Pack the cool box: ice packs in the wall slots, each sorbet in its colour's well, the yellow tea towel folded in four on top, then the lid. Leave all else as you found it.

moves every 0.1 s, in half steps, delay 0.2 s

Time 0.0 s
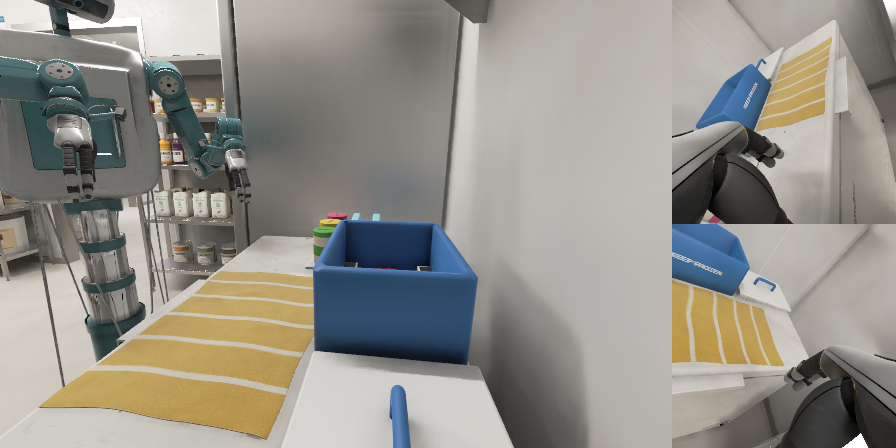C515 R384522394500600500554500416096t515488623i521606624m504606625e302469389 L426539479500600500446500584096t515512623i521394624m504394625e374519552

hold
B502499503
B508496509
B517492518
B526489527
B533486536
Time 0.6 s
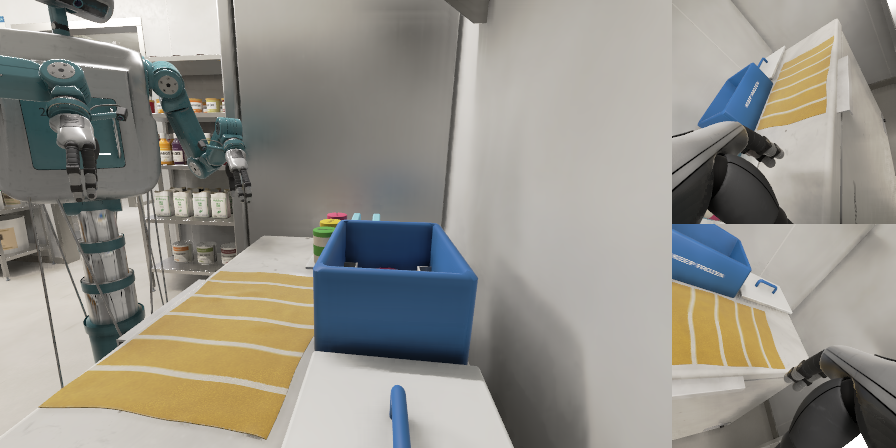C515 R387522393500600500556500417096t515488623i521606624m504606625e305469385 L427539479500600500444500583096t515512623i521394624m504394625e372519549

B540483544
B546480550
B552479556
B556477560
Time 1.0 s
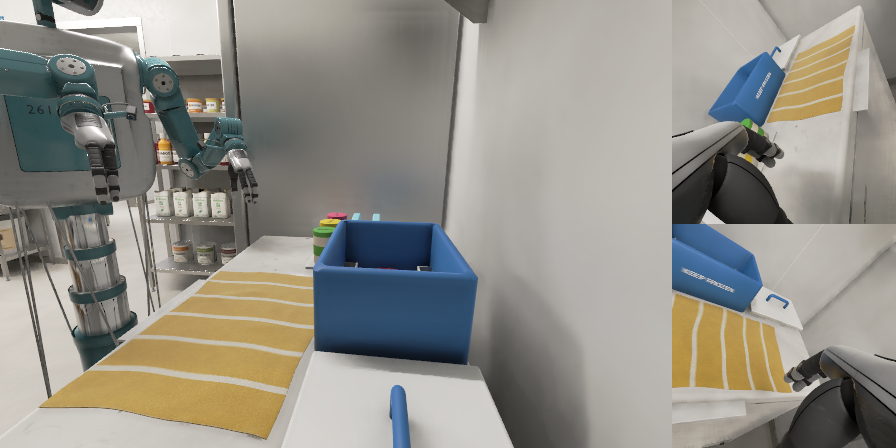C515 R403522385500600500567500426096t515488623i521606624m504606625e323469367 L431539476500600500433500574096t515512623i521394624m504394625e368519539

B559476564
B561476566
B562476567
B562476567
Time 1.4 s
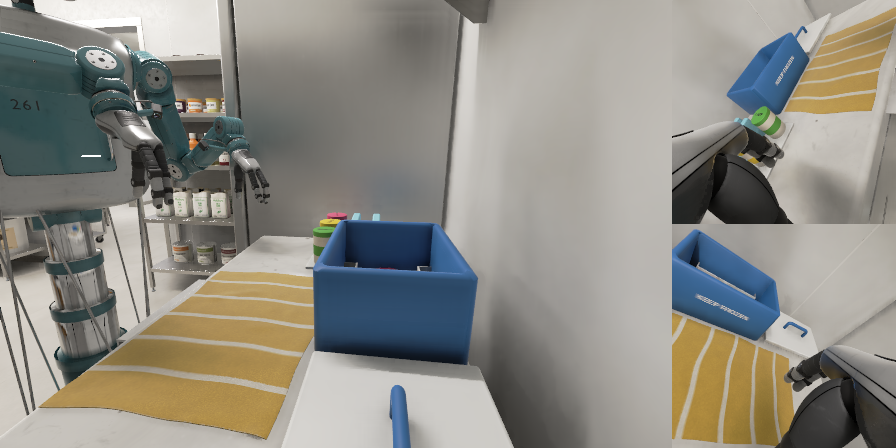C515 R429522378500600500580500440096t515488623i521606624m504606625e354469344 L438539473500600500420500560096t515512623i521394624m504394625e364519522

B560476565
B557477562
B554478558
B549480553
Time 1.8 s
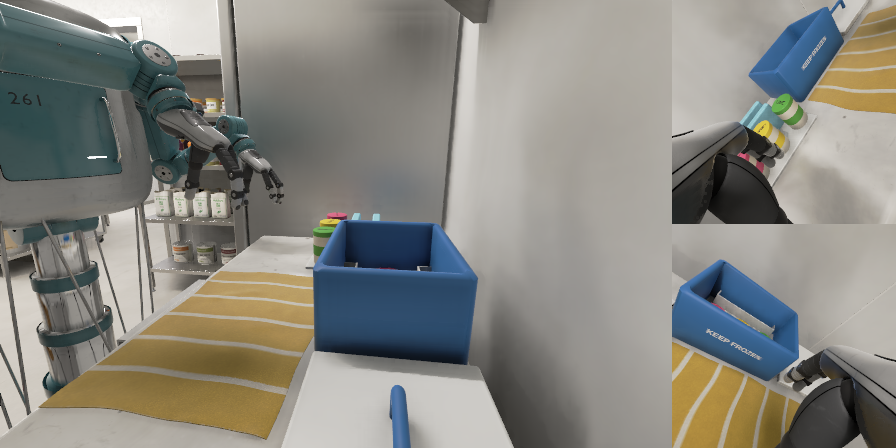C515 R457522376500600500591500458096t515488623i521606624m504606625e390469328 L447539471500600500409500542096t515512623i521394624m504394625e364519504

B543482547
B536484540
B529487532
B521491523
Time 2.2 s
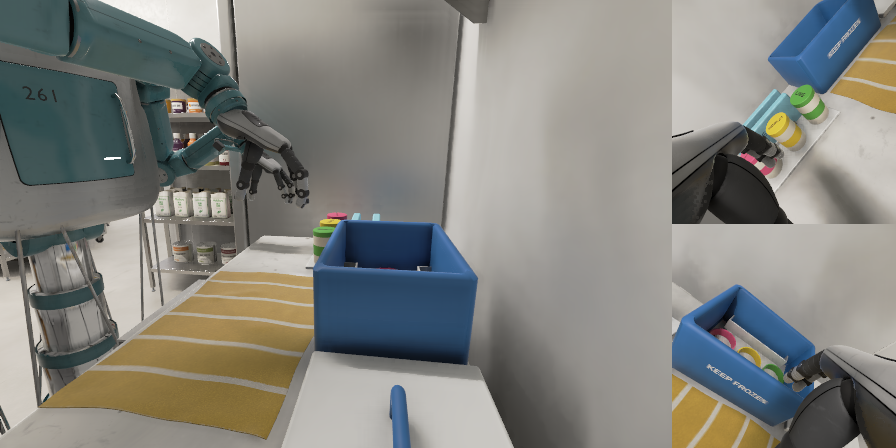C515 R477523379500600500596500472096t515488623i521606624m504606625e418469321 L453539471500600500404500528096t515512623i521394624m504394625e366519491

B513494514
B505498506
hold
hold
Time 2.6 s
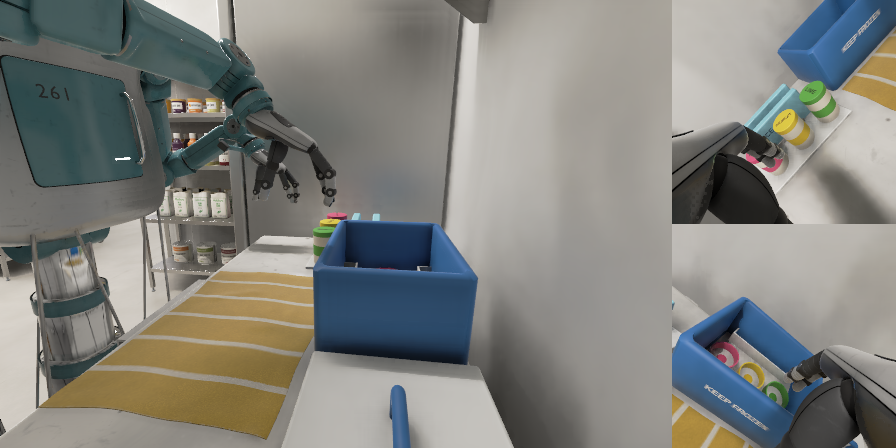C515 R483523380500600500597500477096t515488623i521606624m504606625e427469320 L455539471500600500403500523096t515512623i521394624m504394625e367519487

hold
hold
hold
R499500502502500501500
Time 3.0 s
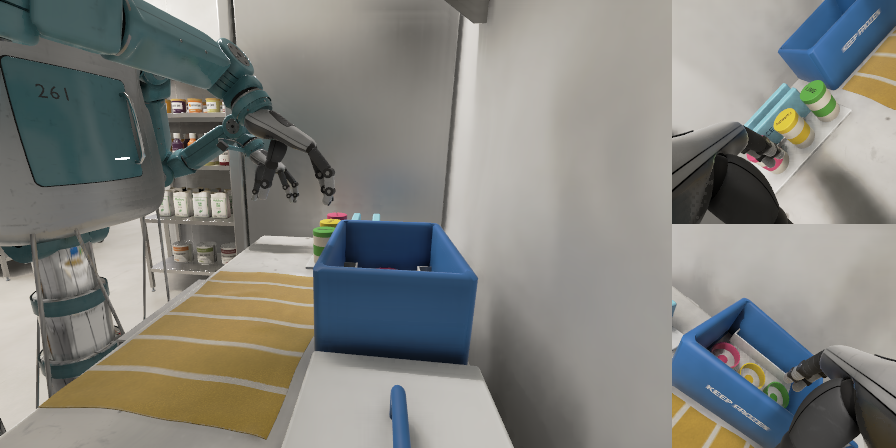C515 R483522381500600500597500476096t515488623i521606624m504606625e427469320 L455539471500600500403500524096t515512623i521394624m504394625e367519487

R495504505505502503500
R490508509512504505500e499500494
R484510512519504510500e498498490
R480512517524506515500e497498486
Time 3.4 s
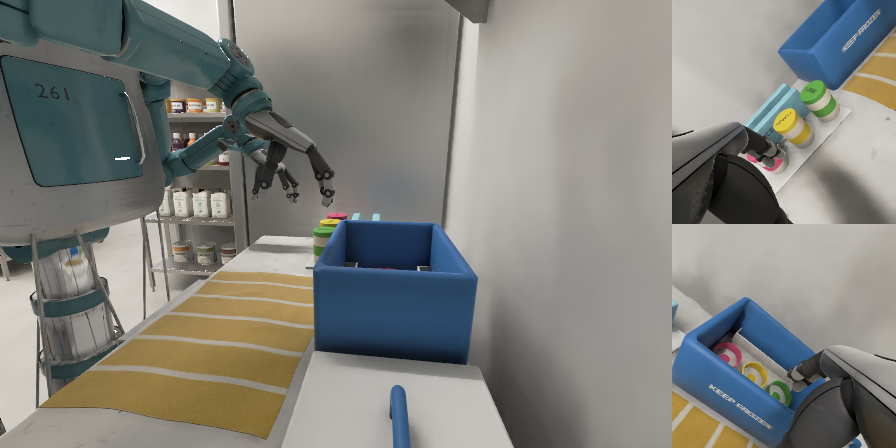C515 R482523382498600504597503475096t515488623i521606624m504606625e427469319 L454539471500600500403500523096t515512623i521394624m504394625e367519487

R475514523530510520500e497500486
R469512526537512524500e493504481
R466506531542516527500e493500479
R462500536546522530500e492498477
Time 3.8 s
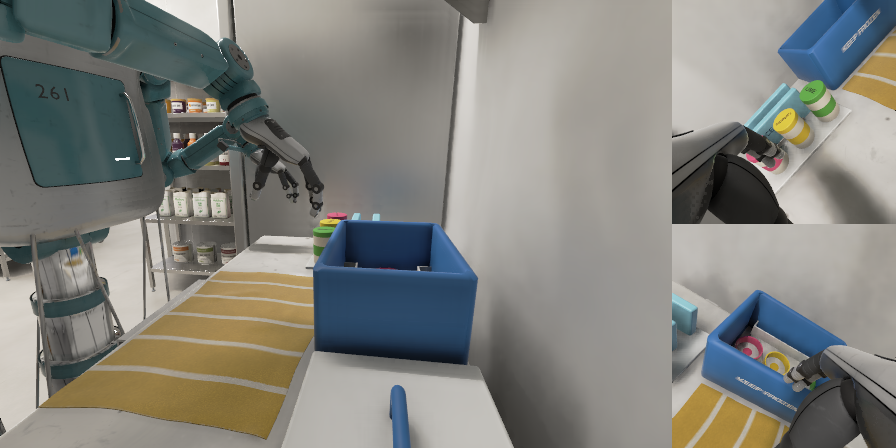C515 R476526387485595526593522472096t515488623i521606624m504606625e426469316 L455539471500600500403500523096t515512623i521394624m504394625e367519487

R460492539552526535500e489502472
R461480541557530540500e488502470
R464468540560536545500e486502468
R472454538564542550500e486500468
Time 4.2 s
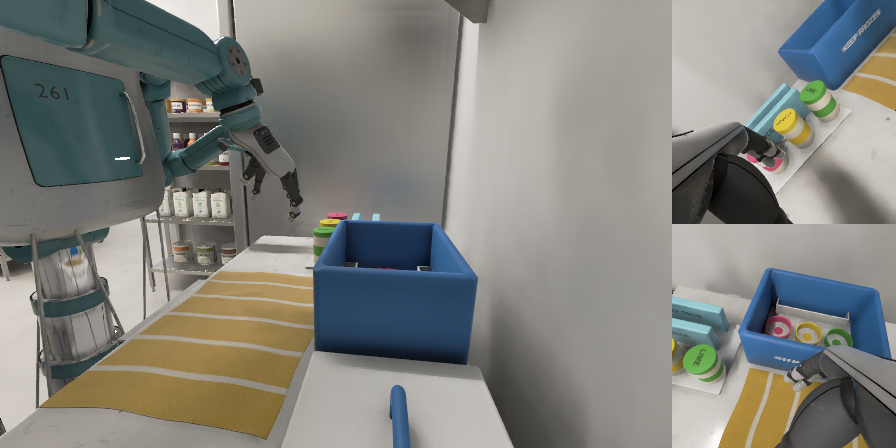C515 R467523397472572563578556470096t515488623i521606624m504606625e424469311 L454539471500600500403500523096t515512623i521394624m504394625e367519487

R481442533565548556500e483502465
R494432524566552560500e481502465
R510422514567558564500e479502464
R525416500569562570500e476502461
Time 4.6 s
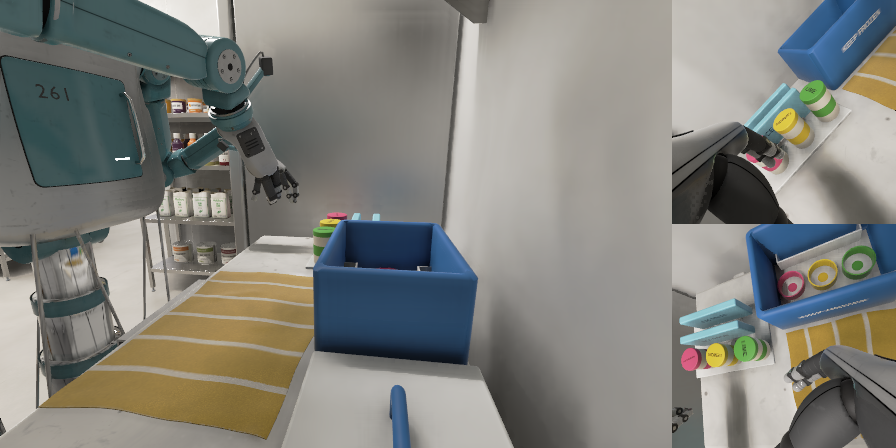C515 R463509406482523596538591486096t515488623i521606624m504606625e420469303 L455539471500600500403500523096t515512623i521394624m504394625e367519487

R539418482570564574500e476502463
R555424464568566576500e474502463
R567434445569566580500e473502463
R573450427569568582500e473502465
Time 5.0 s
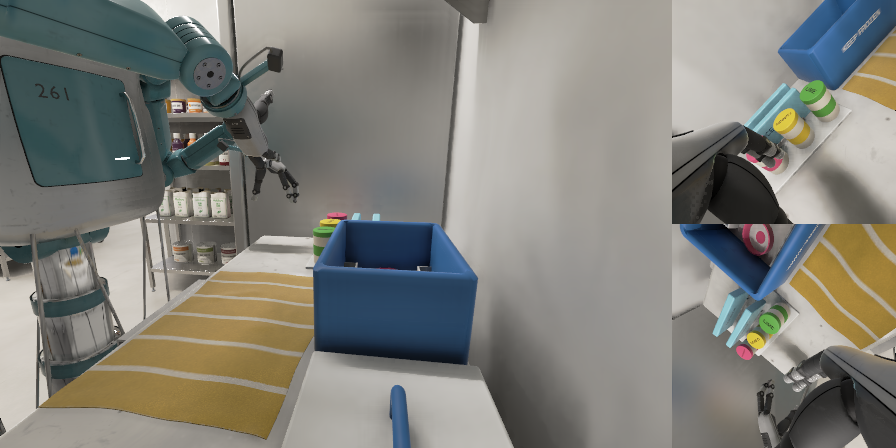C515 R473490402531476592488595529096t515488623i521606624m504606625e416469295 L454539471500600500403500523096t515512623i521394624m504394625e367519487

R575468412568570582500e471502464
R572488398566568585500e469502466
R563508388566568585500e470500468
R551526382565568581500e467498467
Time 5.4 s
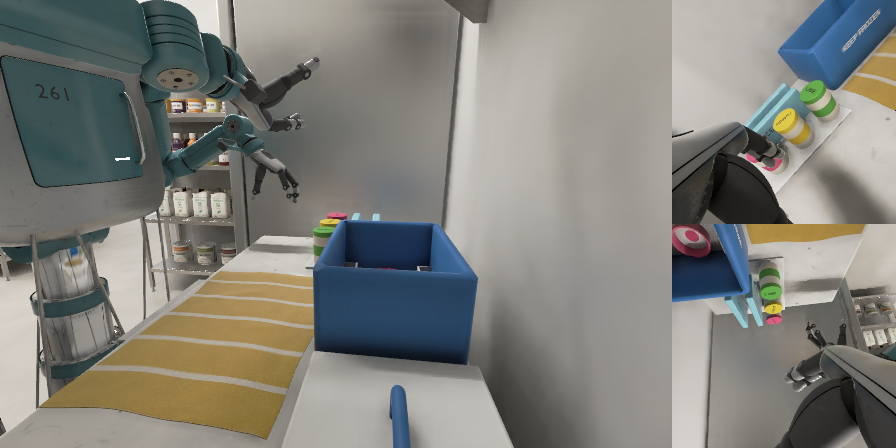C515 R491483382586477546470551581096t515488623i521606624m504606625e409469288 L455539471500600500403500523096t515512623i521394624m504394625e367519487

R535544380563568579500e468500471
R517552385560566578500e469498473
R500562393558564576500
R484568403554562571500
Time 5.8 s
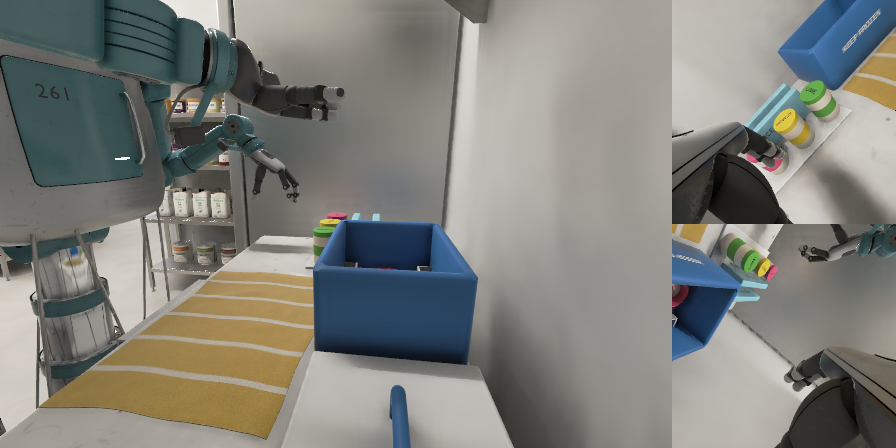C515 R500492354597525497504496600096t515488623i521606624m504606625e403468281 L455539471500600500403500523096t515512623i521394624m504394625e367519487

R471568414549560566500
R459566426544556563500
R452558438541552560500
R447550451538548555500
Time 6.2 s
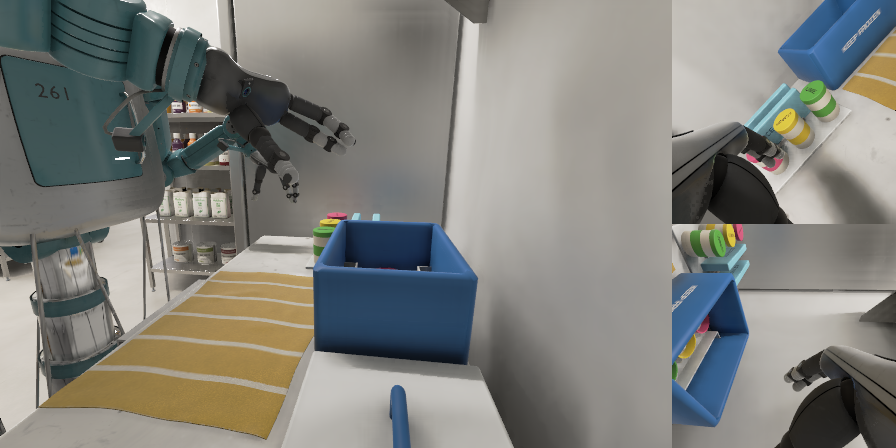C515 R493509334564573479555475580096t515488623i521606624m504606625e396468277 L454539471500600500403500523096t515512623i521394624m504394625e367519487

R447542461535544549500
R450532471529540544500
R454524480526534537500
R460516487522528532500
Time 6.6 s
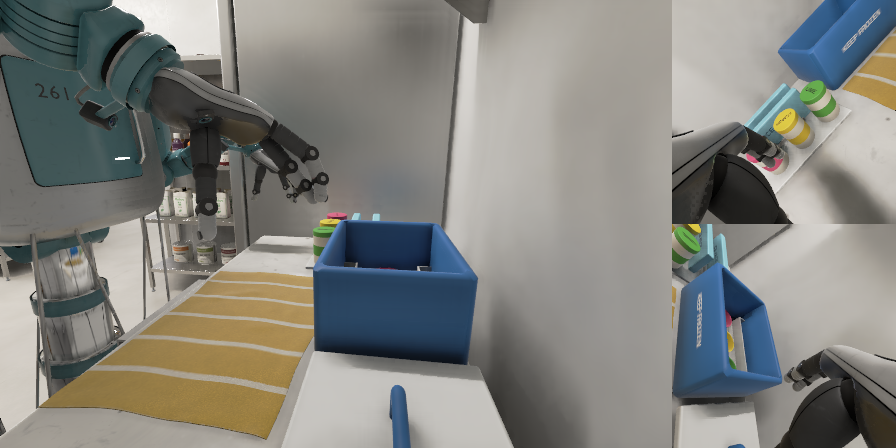C515 R480519326526596486585484550096t515488623i521606624m504606625e392467274 L454539471500600500403500523096t515512623i521394624m504394625e367519487

R467512490519524526500
R474506494513518521500
R481504497510512516500
R489502498506508509500
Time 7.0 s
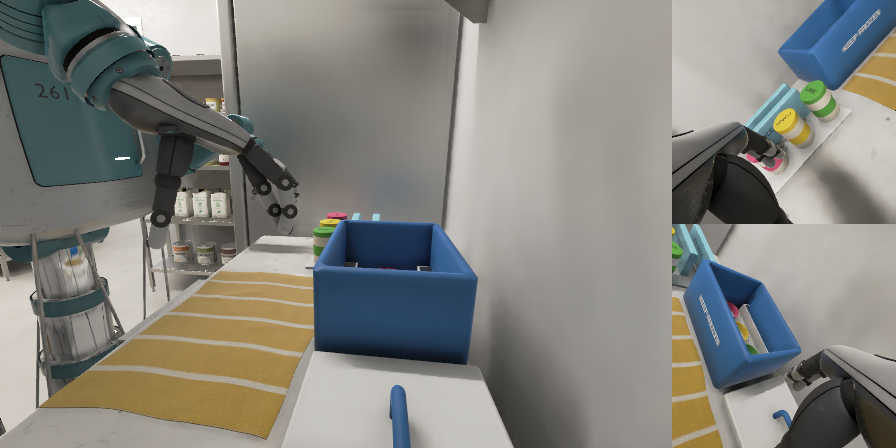C515 R471522324504600497595497532096t515488623i521606624m504606625e389467272 L454539471500600500403500523096t515512623i521394624m504394625e367519487

R496502499
R498502500
hold
R500500500
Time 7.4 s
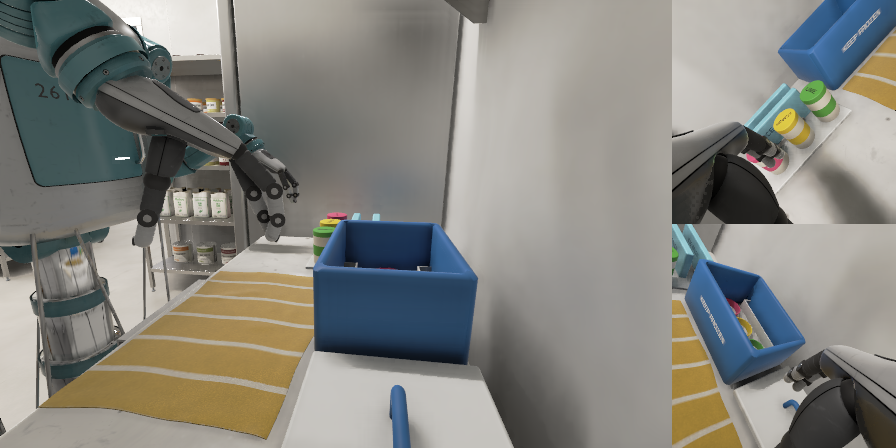C515 R469523324500600500596500529096t515488623i521606624m504606625e389467272 L454539471500600500403500523096t515512623i521394624m504394625e367519487

Rt500501500i500499500m500499500 Lt500499500i500501500m500501500
Rt500506501i500494501m500493500 L516496496t500494501i500506501m500507500
Rt500511501i500489501m500488500 L539490490500498498500t500489501i500511501m500512500
Rt500515501i500486501m500488500 L565484486499496494500t500485501i500514501m500512500
Rt500513500i500488500m500488500 L583478484498496492500t500487500i500512500m500512500
Rt500502500i500499500m500499500 L592476480498496492500t500488500i500511500m500512500
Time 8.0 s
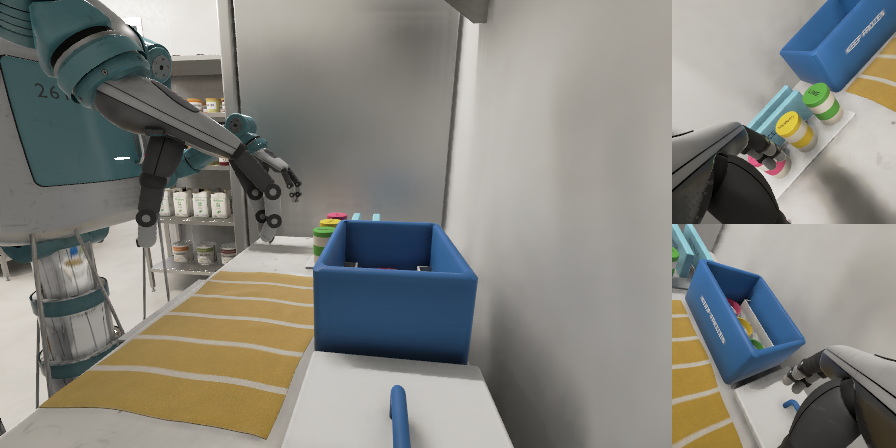C515 R469523324500600500596500529086t515496624i521597625m504597625e389467272 L460537470501600500403501522086t515504624i521404626m504403625e375521487

Rt500512500i500493500m500494500 L594474479500496492500t500488500i500511500m500512500
Rt500504500i500497500m500497500 L594474479500496492500t500487500i500512500m500512500
Rm500495500 L594474479498496492500t500489500i500512500m500512500
Rt500506500i500496500m500497500 L593476477498496492500t500500499i500501500m500501500e584492471
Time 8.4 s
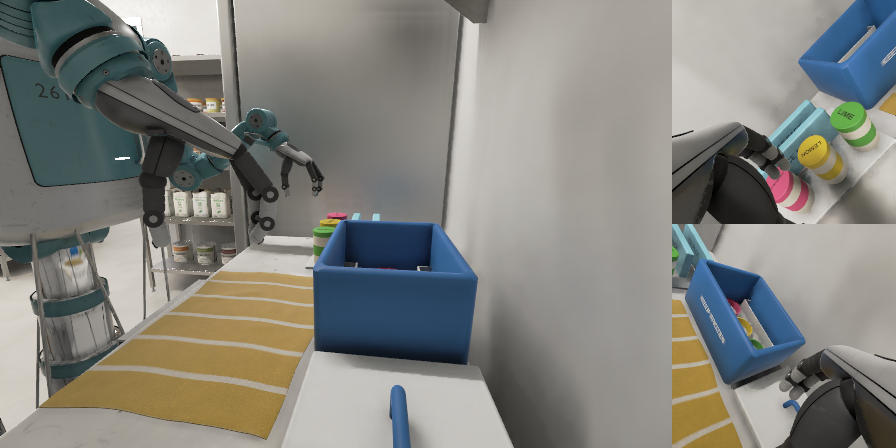C515 R469523324500600500596500529065t515508625i521587626m504590625e389467272 L480532466506600499402507520055t515488624i521418626m504417625e396521485

Rt500499500i500499500 L594476479498496492500t500490499i500507499m500504499
L595476477500496492500t500499500i500503500m500504500
L596474479500496490500t500497500m500505500
L592476480498496490500t500494499i500505499m500503500
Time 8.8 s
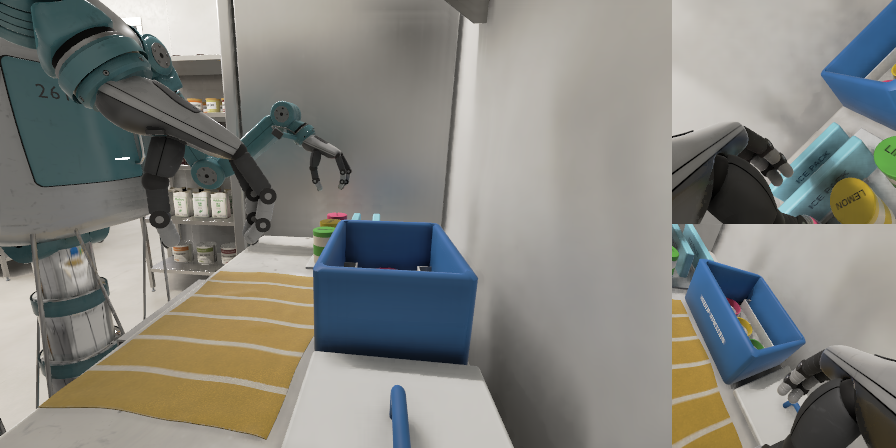C515 R469523324500600500596500529059t515511625i521584626m504586625e389467272 L501527461511599498402511516038t515479624i521427625m504425625e414518480

L590476480498494492500t500501500i500501500m500501500
L576480481498496492500t500497500i500503500m500502500
L556486484t500502501i500497501m500500501
L531494490499498496500i500498500m500499500
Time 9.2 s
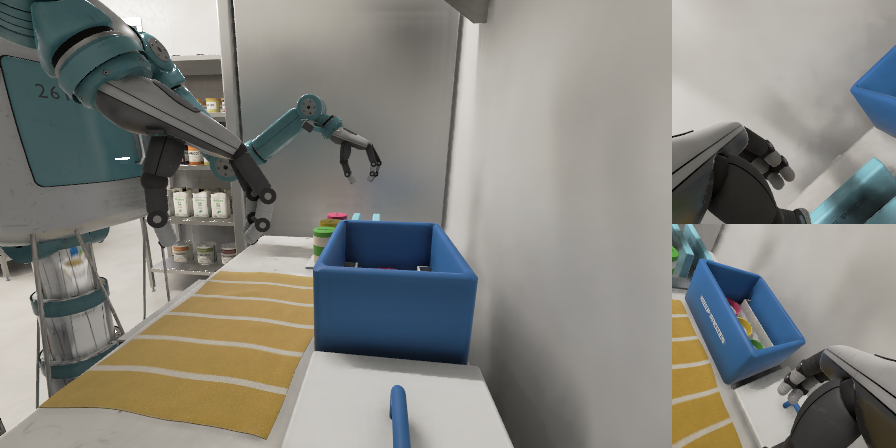C515 R469523324500600500596500529061t515509624i521585626m504586625e389467272 L521521457516599498402517513032t515476624i521431625m504429625e428511474

Lm500499500
L500500500
hold
hold
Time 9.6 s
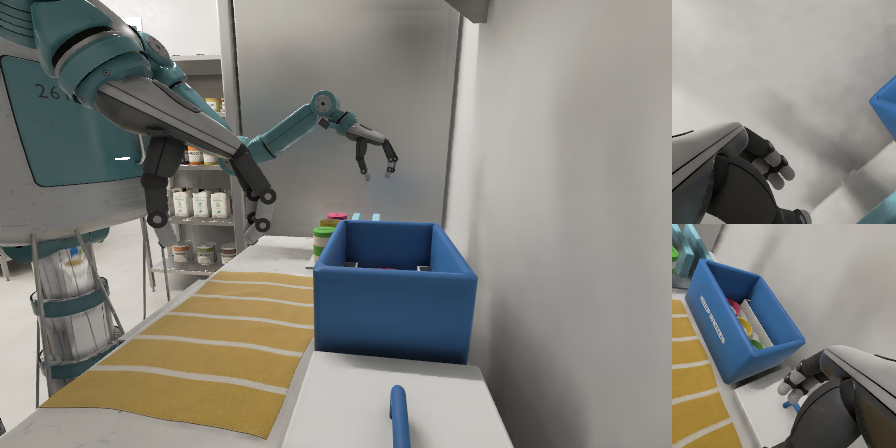C515 R469523324500600500596500529061t515509624i521585626m504586625e389467272 L526520455518598498402518512034t515477624i521429625m504428625e431510472

R500506500e500514502 L500508500
R500520500e499544502 L500522500e499520504
R500538500e497570503 L500538500e500536508
R500550500e497582505 L502550500e500544510
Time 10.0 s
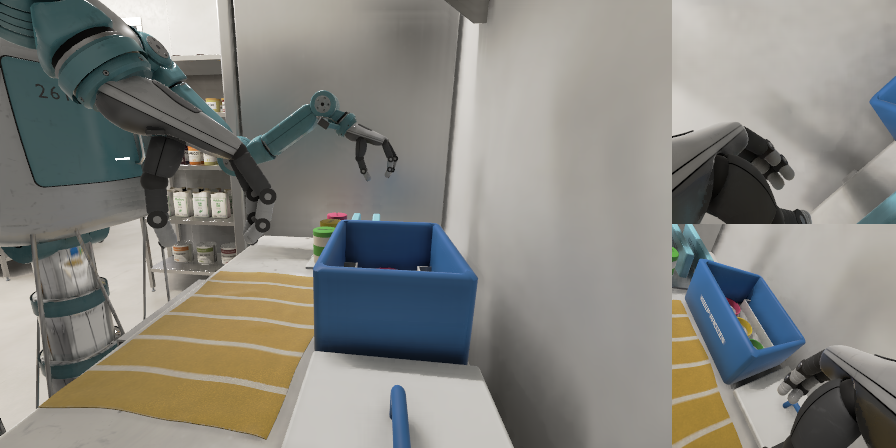C515 R469524324500600500596500529061t515509624i521585626m504586625e389471272 L526521455519598497402519512034t515478624i521429625m504428625e431511472

R502554500500500502500e497580505 L502554500e498546509
R502546500e499568504 L500546500e499544506
R500540500e499562502 L500538500e502542508
R498538500e499562502 L500538500e504542507
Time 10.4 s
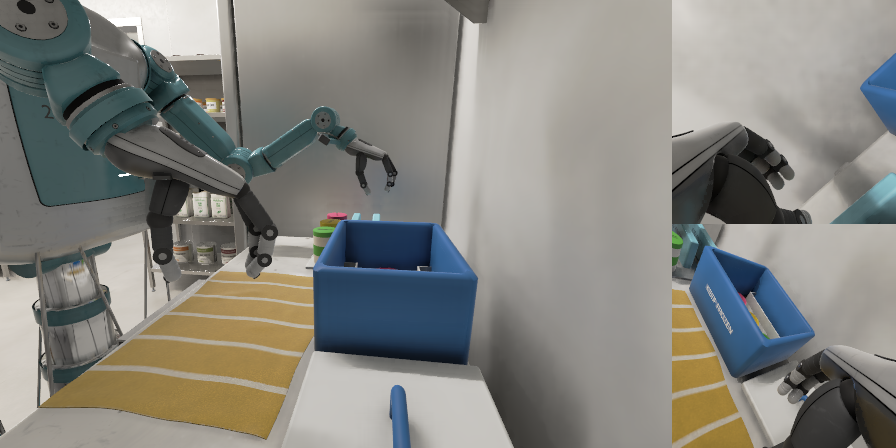C515 R470535324499600501596501529061t515509624i521585626m504586625e388487273 L527532455518598498402519512034t515478624i521429625m504428625e431521474

R500538500e499564502 L500540500e504542507
R500532500e500562502 L500532500e504540509
R500516500500500498500e501552504 Le507528511
Re499528504
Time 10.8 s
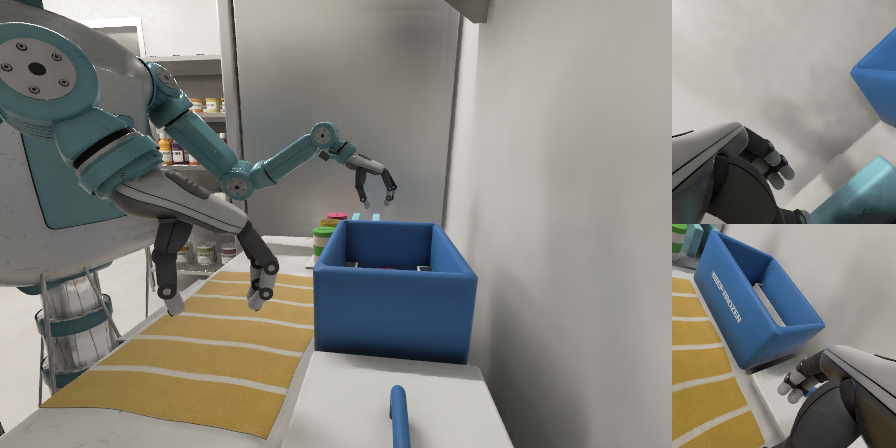C515 R469543324499600501596500529061t515509624i521585626m504586625e388501274 L526541455519598498402519512034t515478624i521429625m504428625e431530476

hold
hold
hold
L500506500
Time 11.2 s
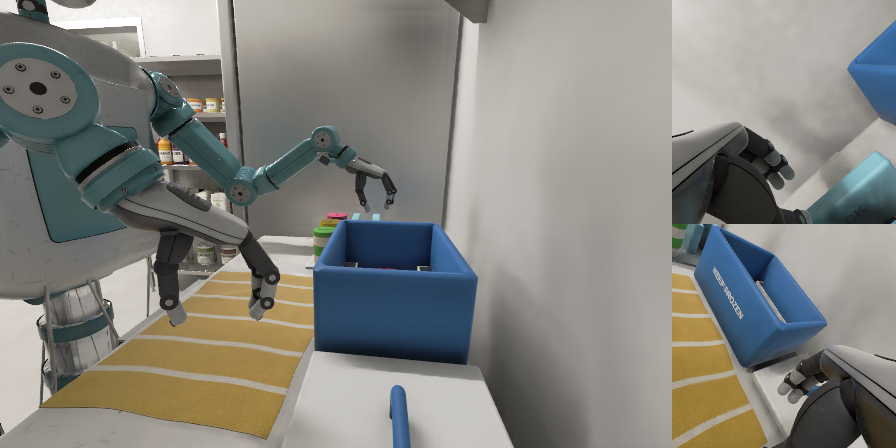C515 R469543324500600500596500529061t515509624i521585626m504586625e388504274 L526541455519598497402519512034t515478624i521429625m504428625e432531477

L498516500
L498530500502502500500
L500538502
L500542502
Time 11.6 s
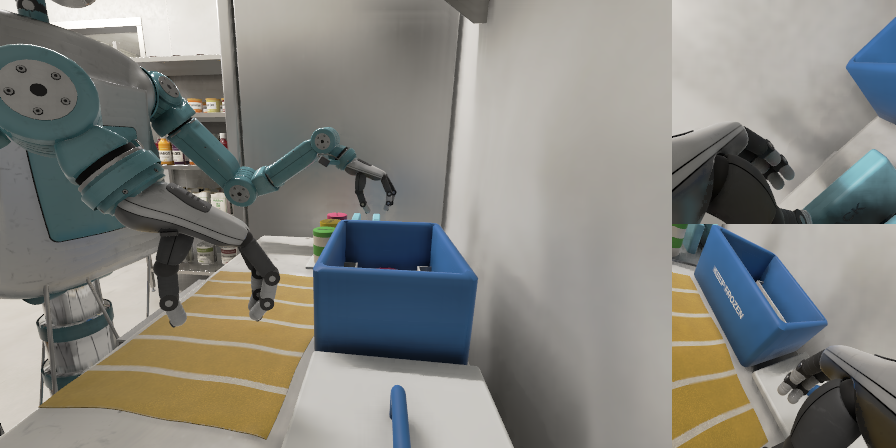C515 R469544324500600500596500529061t515509624i521585626m504586625e388504274 L526544455519598498403519512034t515478624i521429625m504428625e431532477

L500538500500502500500
L500530500
L500518500
hold
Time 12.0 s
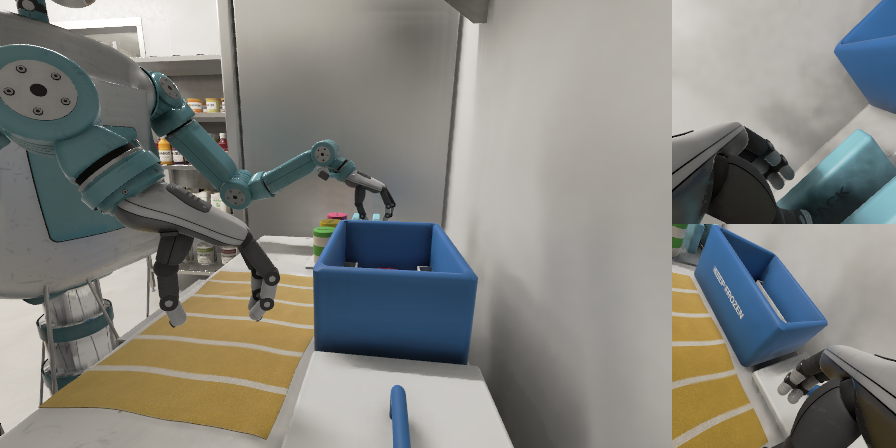C515 R469544324500600500596500529061t515509624i521585626m504586625e388504274 L526552455519598498403519514034t515478624i521429625m504428625e428534477

L500500500
hold
Lt500497500i500502500m500503500
Lt500494500i500505500m500505500
Lm500505500
Lt500495500i500505500m500505500
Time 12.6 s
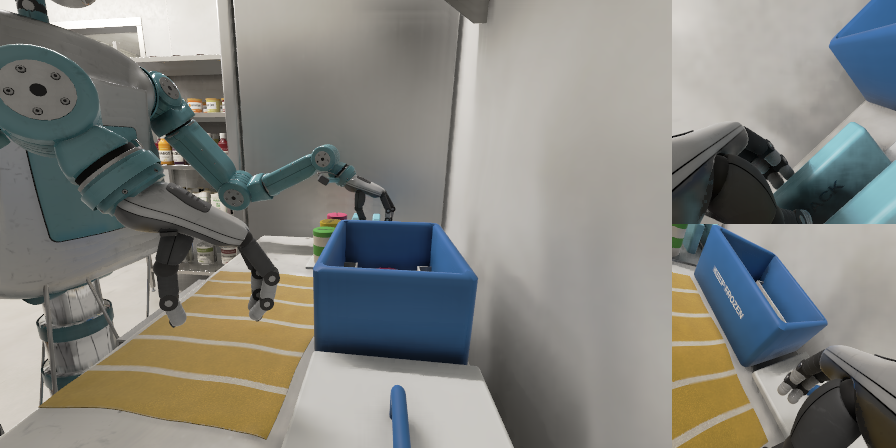C515 R469544324500600500596500529061t515509624i521585626m504586625e388504274 L526553455519598498403519514032t515476625i521430625m504430625e428534477

Lt500495500i500505500m500505500
Li500505500m500505500
Lt500501500i500503500m500503500
Lt501491497i500505498m500503498
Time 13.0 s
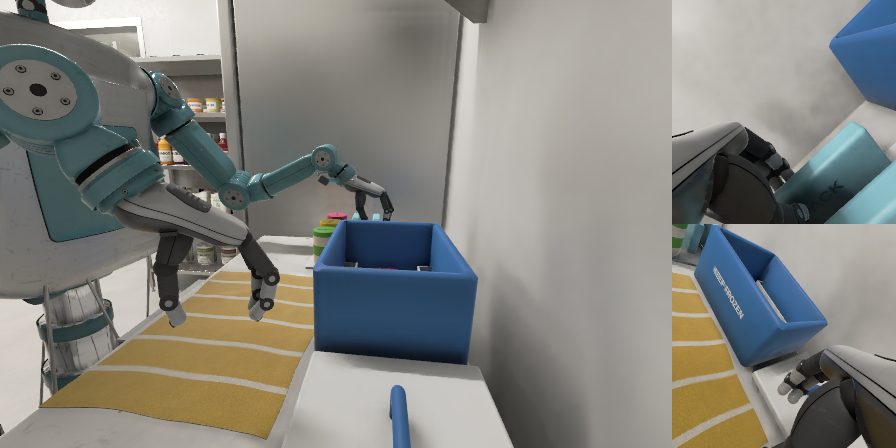C515 R469544324500600500596500529061t515509624i521585626m504586625e388504274 L526553455519598498403519514020t515471625i521436626m504436626e428534477

Lt502480493i499511496m500505497
Lt503473489i499515494m500507496
L500496500t502475491m500508497
L500474500500500498500i500516494m500509497
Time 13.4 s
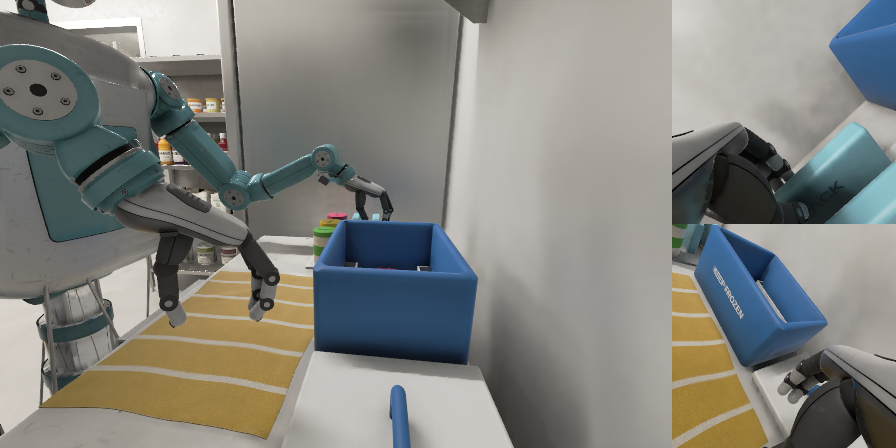C515 R469544324500600500596500529061t515509624i521585626m504586625e388504274 L526553455519598498403519514018t515469624i521437625m504437625e428534477

L500446500
L500416500499500496500
L500396500499500496500
L500388498499500496500
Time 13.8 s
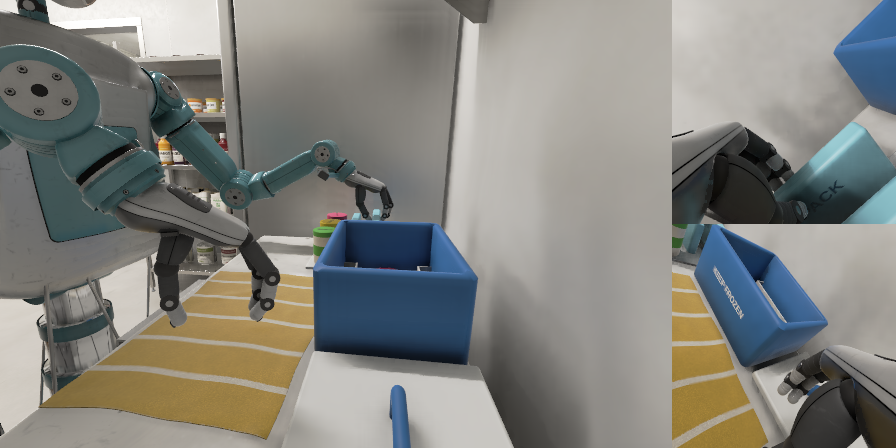C515 R470544324500600500596500529061t515509624i521585626m504586625e388504274 L526546455519598498403520514017t515469624i522438625m504437625e431532477

L498390492499500496500
L501400471499500494500
L505414443501500494500
L508446416501500494500
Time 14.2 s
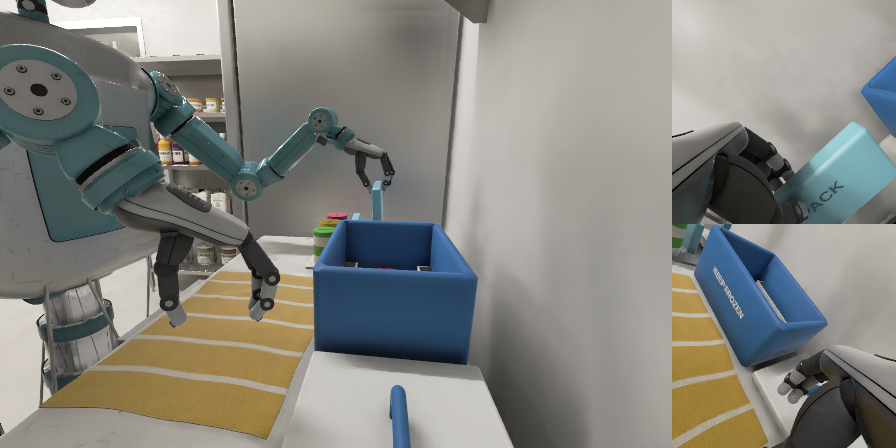C515 R470544324500600500596500529061t515509624i521585626m504586625e388504274 L526523454523597497404523513017t515469624i522438625m504437625e439525477

L508474399499500494500
L509492393499500494500
L510498390499500494500
L510500390
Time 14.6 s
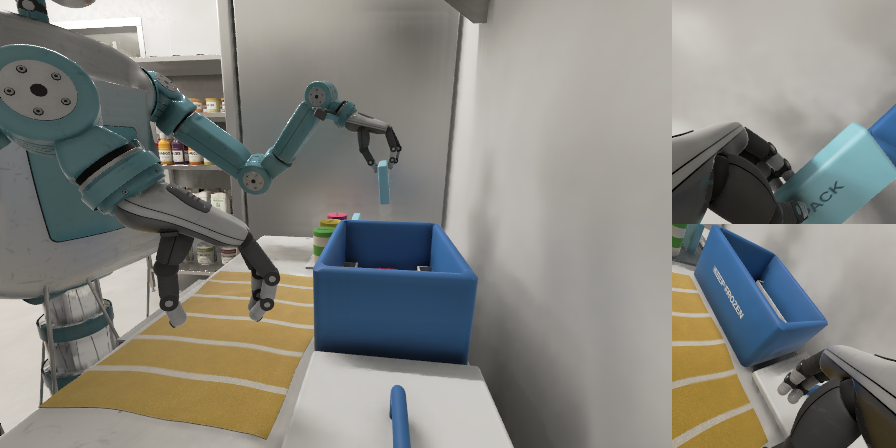C515 R470544324500600500596500529061t515509624i521585626m504586625e388504274 L528513436527596497405527513017t515469624i522438625m504437625e446522465

L510500390499500496500e515486443
L510498388499502494500e520474462
L510500390499502494500e525464475
L509500393499500494500e529454474
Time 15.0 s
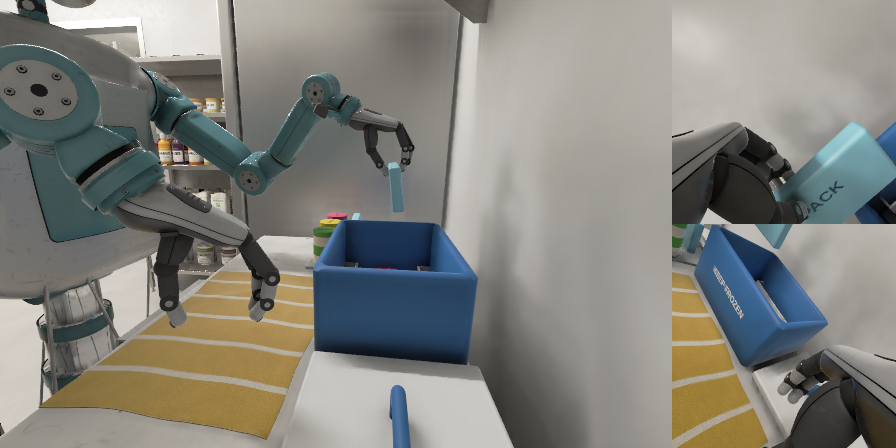C515 R470544324500600500596500529061t515509624i521585626m504586625e388504274 L531514412530595496406530513017t515469624i522438625m504437625e449518453

L509502393499500494500e523458457
L511506392499500494500e509466436
L508518399498500492500e497480431
L503550429497502486500
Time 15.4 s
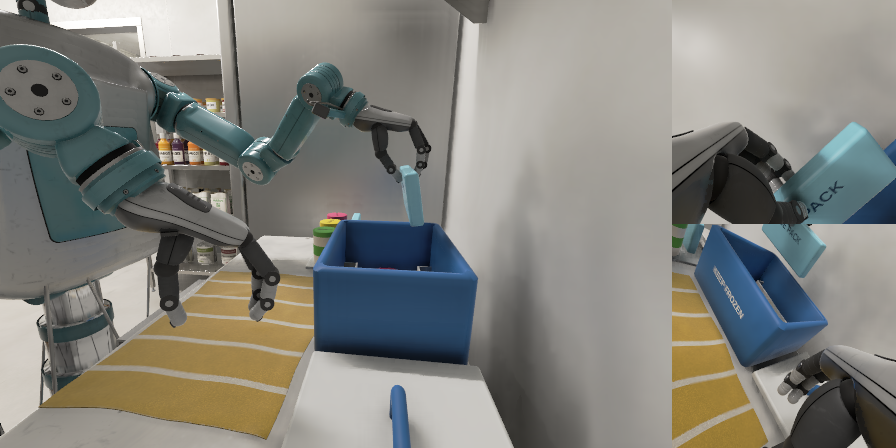C515 R470544324500600500596500529061t515509624i521585626m504586625e388504274 L533514388534594496407534513017t515469624i522438625m504437625e454509443

L500582465498502482500
L498582492498500484500
L498560499497500488500
L498530500
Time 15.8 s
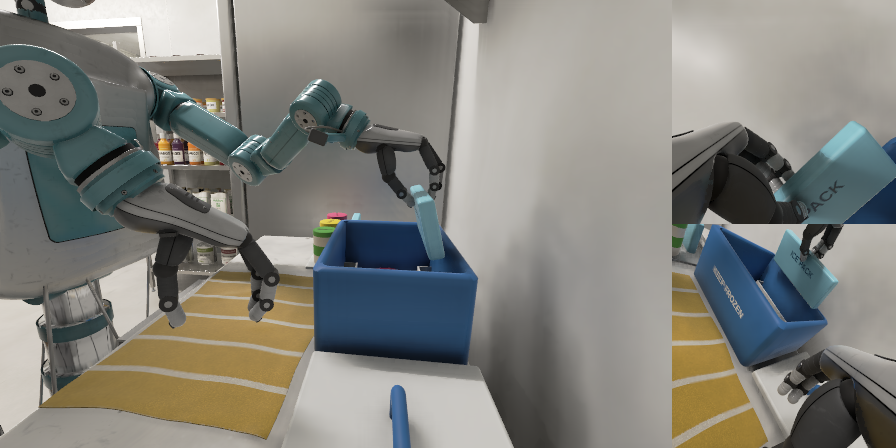C515 R470544324500600500596500529061t515509624i521585626m504586625e388504274 L534527375543590495411543513017t515469624i522438625m504437625e449515438

L498510500
hold
hold
hold
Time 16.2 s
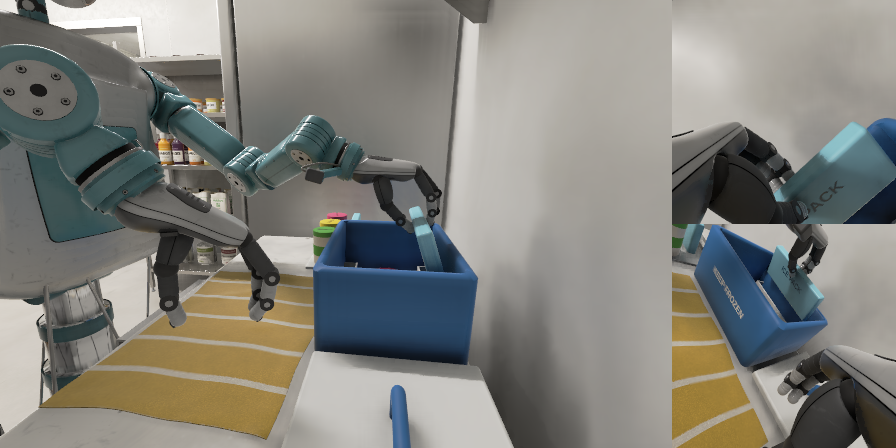C515 R470544324500600500596500529061t515509624i521585626m504586625e388504274 L534532375546589494412546513017t515469624i522438625m504437625e448518439

hold
L507518502500498500500
L513536503502498501500
L512540499502498501500
L510530498500498500500
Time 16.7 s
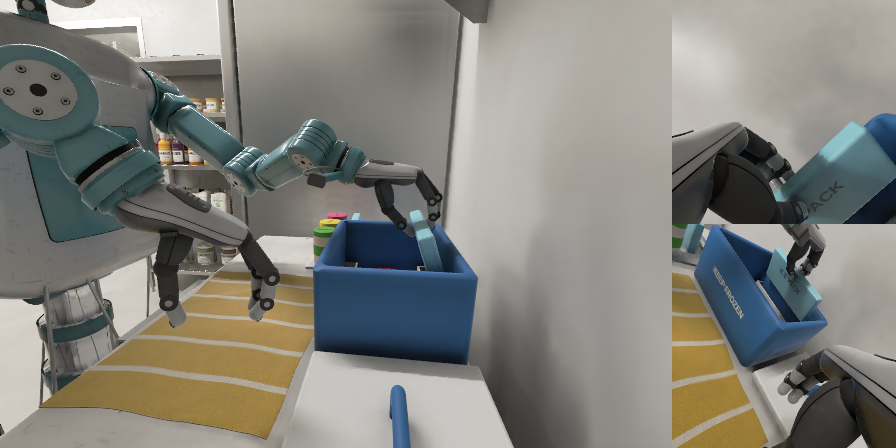C515 R469544324500600500596500529061t515509624i521585626m504586625e388504274 L536537376545589495412545512017t515469624i522438625m504437625e447518438

L504526499
L500522502
L500522502500500500500t503475490
L500520500
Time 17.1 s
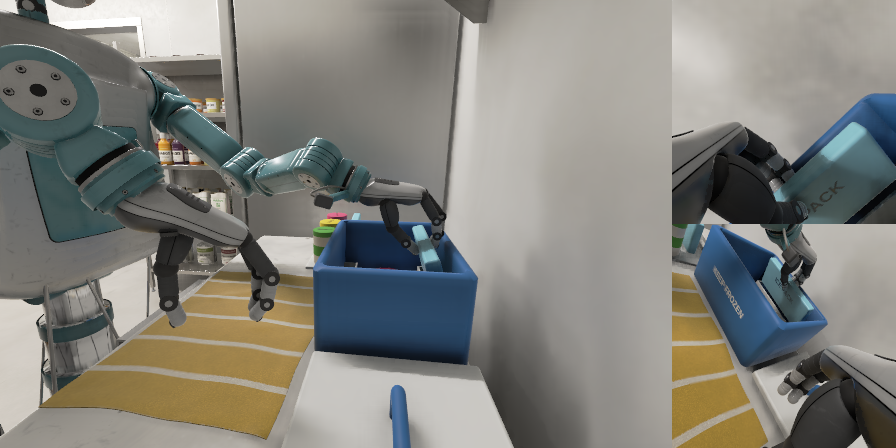C515 R469544324500600500596500529061t515509624i521585626m504586625e388504274 L537543376545589496412545511017t515469624i522438625m504437625e446518436

hold
hold
L500500500
hold
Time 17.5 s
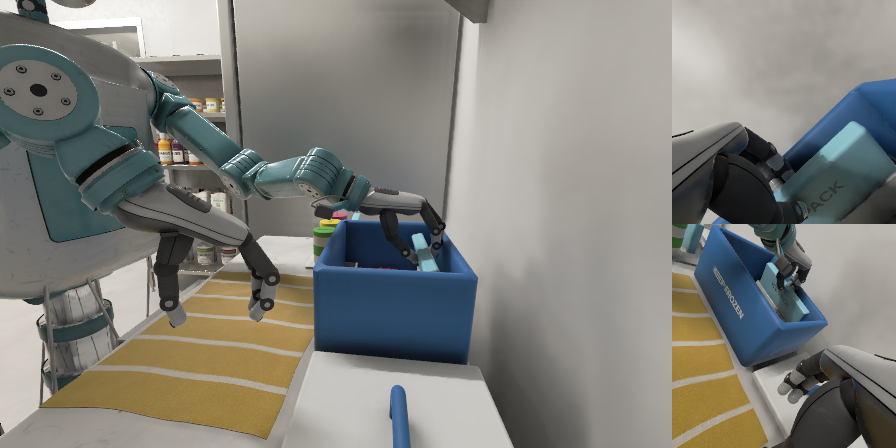C515 R470544324500600500596500529061t515509624i521585626m504586625e388504274 L537546376545589496411545511017t515469624i522438625m504437625e446519436

Lt502481494i498511496m501507497
L498500500t501493498i499504499m500502499
L496500501t500501500i500499500m500499500
L494500501t500501500i501499500
L492498500t500501500i501498500m500498500
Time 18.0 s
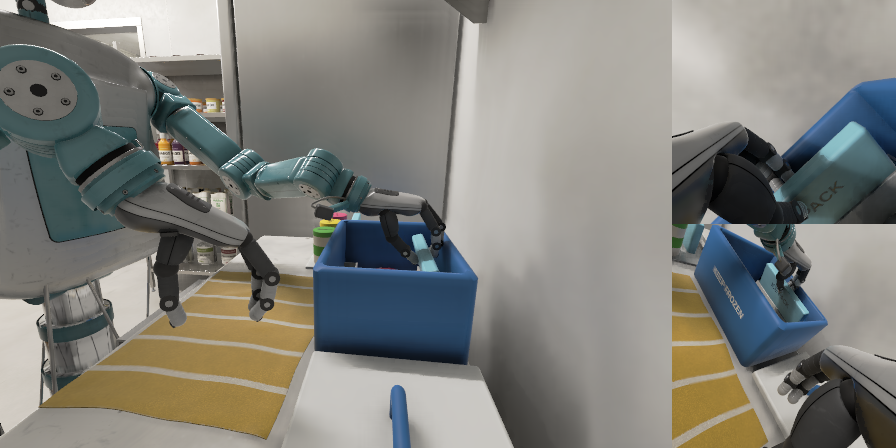C515 R470544324500600500596500529061t515509624i521585626m504586625e388504274 L537546376545589496411545511018t515470624i521437625m504437625e446519436

L488490501t500502500i501498500m500498500
L486478503500500502500t500503500i500497500m500496500e505500513
L486462503501500504500i500497500
L487448505500500508500t500502500i500499500
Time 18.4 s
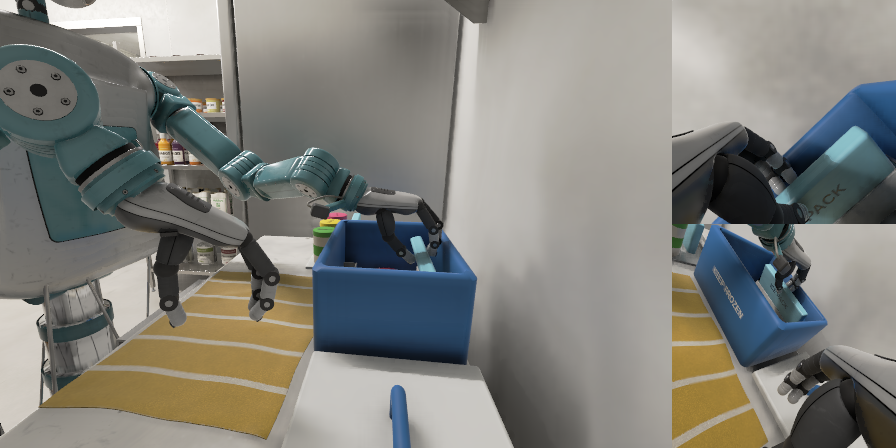C515 R469544324500600500596500529061t515509624i521585626m504586625e388504274 L535545376545589496411545511023t515472624i522434625m504434626e446520438

L481438521501500514500i499500500
L476436545502500518500t500501500i499500500
L474456572502500518500
L475484593502500518500i500499500
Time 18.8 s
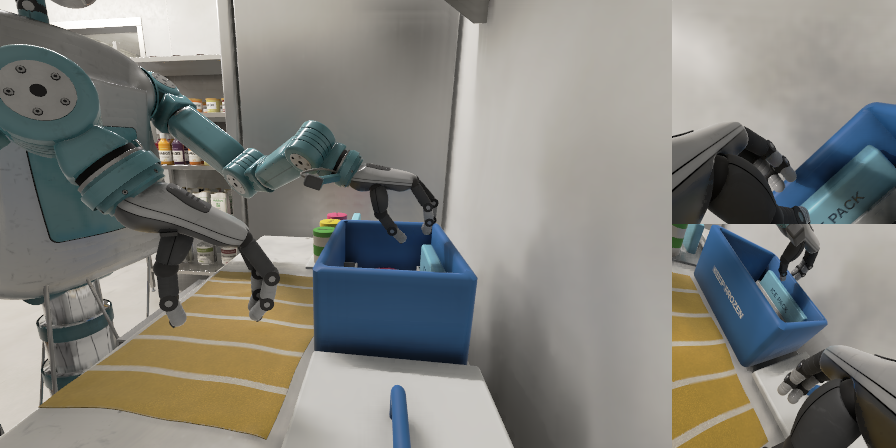C515 R469544324500600500596500529061t515509624i521585626m504586625e388504274 L531533379538592496408538512028t515474624i522432625m504431626e448518442

L475500601502500518500e499512579
L478502602502500518500e495508580
L478500602502500518500e491504574
L475502601502500518500e487502573
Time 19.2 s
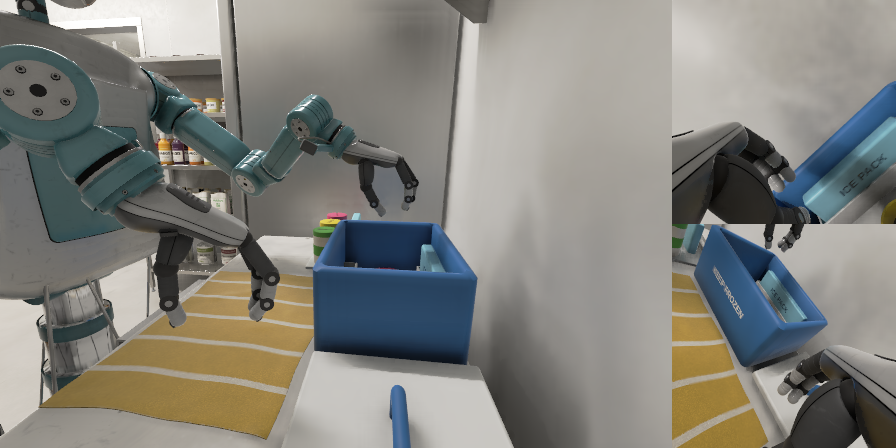C515 R469544324500600500596500529061t515509624i521585626m504586625e388505274 L525529399527596498404527512028t515475624i521432625m504431626e448520458

L475502601502500516500
L477502600502500516500
L477502600502500518500
L477500600502498518500
